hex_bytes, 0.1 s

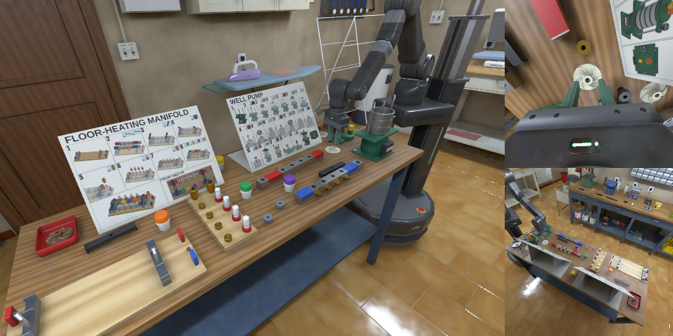R 339 468 972, 0 100 0, -34 0 94, 35. Base. Camera 1297, -2 52 85, 100 4 0

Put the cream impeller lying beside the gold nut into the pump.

7F87F9834800800800ADB800800800
